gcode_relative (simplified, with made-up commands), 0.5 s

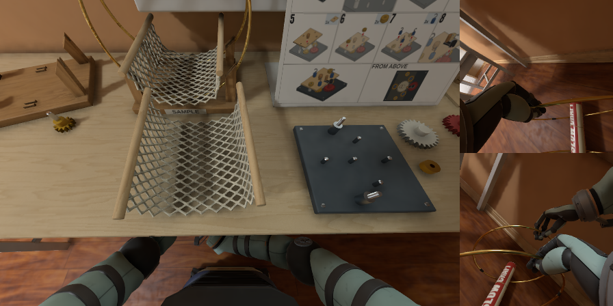R 467 107 293, 21 23 -95, 95 18 25, 0, tips 11 48 99, 17 35 102, 3 38 105. L 559 135 306, -7 -12 -99, -43 -89 14, 0, tips 9 -42 102, 18 -40 104, 3 -44 106. Base. Head 0 32. Camera 325 0 1063, 49 0 -87, 0 -100 0

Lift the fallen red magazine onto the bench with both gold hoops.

M100 (base) -30.2 0.0 0.0
